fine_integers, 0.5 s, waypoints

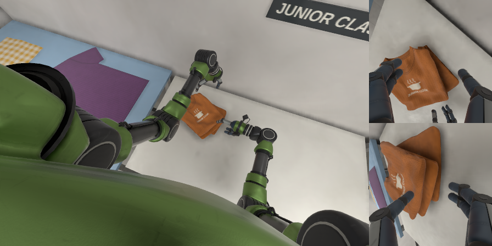R 492 -52 70, 18 61 -77, -6 -77 -63, 68, tips 0 -42 146, 12 43 147, -12 43 147. L 652 109 155, 0 15 -99, 52 -85 -12, 111, tips 0 65 146, 12 -63 146, -12 -63 147. Base. Camera 89 22 883, 38 15 -91, 38 -93 0
49180,-5208,6959,-24513,1523,-2020,6784,0,-4189,14564,1151,4331,14680,-1151,4278,14659,65169,10939,15470,-28904,-8075,-624,11068,0,6470,14556,1152,-6303,14634,-1151,-6314,14703,0,0,0

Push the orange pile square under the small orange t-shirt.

43419,-4311,6959,-25557,2033,-2733,5454,0,-3443,14535,1151,3639,14681,-1152,3504,14663,66023,7508,13970,-30661,-3134,-1763,11082,0,6333,14561,1152,-6403,14634,-1152,-6380,14703,44,66,0
